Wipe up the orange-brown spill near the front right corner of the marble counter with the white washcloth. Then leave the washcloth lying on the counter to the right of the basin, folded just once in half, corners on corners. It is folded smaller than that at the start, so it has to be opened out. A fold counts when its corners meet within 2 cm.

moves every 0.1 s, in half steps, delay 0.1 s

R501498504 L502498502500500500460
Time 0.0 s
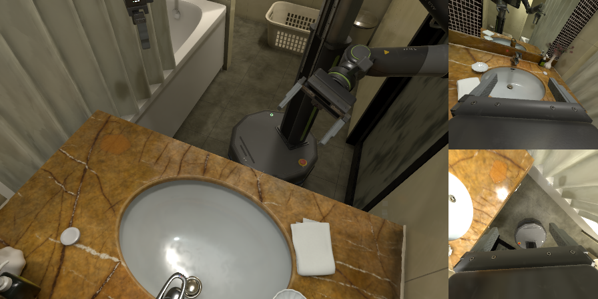C555 R447612421500600500462500592110e489583475 L546617349435526428424470558110e654590388

R497510506494502499500 L505510497503498496460
R492528509486504499500 L509528485505492493460
R485550515480506498500 L514546470510486490500
R480564521472508497500 L522564457513482484460
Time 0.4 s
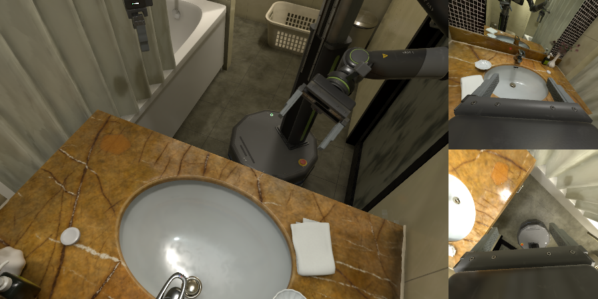C555 R445618422501600491464508593110e490589479 L548624345441532426420472552089e652593388

R479570524468510498500 L526572450514478482461
R482568531469512500500 L531574447512476482500
R485566538469514502500 L535572444512476482500
R488562542469516502500 L540568442510476481500
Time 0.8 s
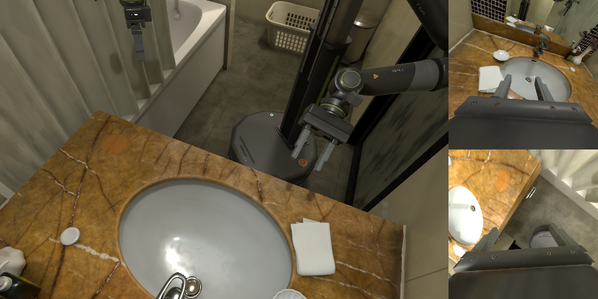C555 R441634428500595468473531591110e493606491 L554640333459546421409479535050e647599387

R493560549471516505500 L540564440508476481500
R495556556472518507500 L540562439505476483500
R500552563472518507500 L542560439505476483500
R505548568472518507500 L544558439505474483500
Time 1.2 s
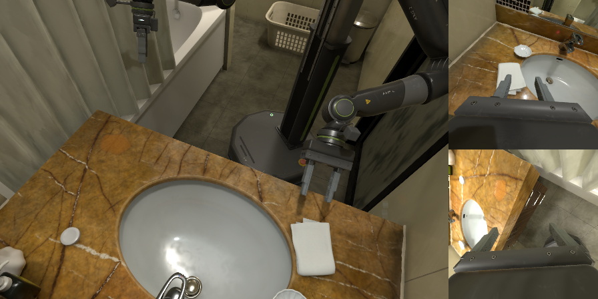C555 R439646440491585449483549585110e503622506 L563655318481554418402491517050e640604385

R512540574474520509500 L538548448505478485500
R517534581475520512500 L532538459502482488500
R524526586477520512500 L521522476502488492500
R532518588479520512500 L509506494
